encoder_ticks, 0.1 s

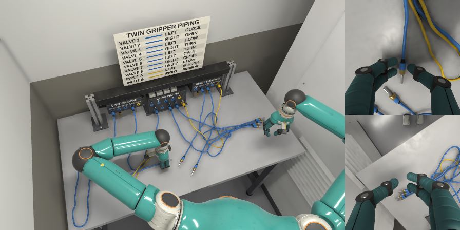R joints 129 69 -86 99 112 -92 -32, 499 -182 203, -1 0 -100, 1 100 0, 15, tips 0 -16 146, 12 16 146, -12 16 147. L joints 81 96 -64 135 90 -76 -90, 363 298 27, 1 0 -100, 87 49 1, 18, tips 0 18 145, 12 -17 147, -12 -17 146. Torso joints 407. Base. Camera -127 199 1128, 57 7 -82, 14 -99 2
3516,2834,1071,3172,3326,998,1680,15,0,-16,146,12,16,146,-12,16,147,2968,3143,1321,3587,3067,1179,1027,18,0,18,145,12,-17,147,-12,-17,146,407,0,0,2048

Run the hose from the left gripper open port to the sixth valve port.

3516,2834,1071,3172,3326,998,1680,15,0,-17,146,12,17,147,-12,16,147,2955,3136,1314,3585,3047,1189,1031,20,0,19,146,12,-17,147,-12,-17,146,407,0,0,2048
